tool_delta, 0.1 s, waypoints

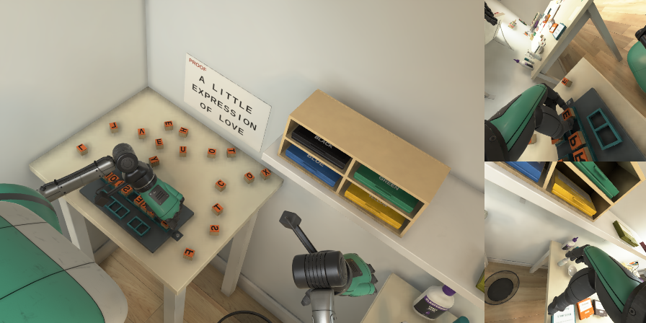R 277 787 354, 0 100 0, 88 0 47, 96, tips 15 -12 123, 21 106 124, 4 106 125, -13 107 122, -28 104 102. L -57 1025 614, 13 98 16, -80 0 60, 8, tips 16 -31 124, 16 -63 125, 6 -45 63, -10 -43 56, -22 -42 51. Base. Camera 1060, 10 77 63, 99 -13 0

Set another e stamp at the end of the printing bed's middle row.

R500500500 L499500495500500500505t500505500i500495500m500501500r500500499l500500500 B499500500
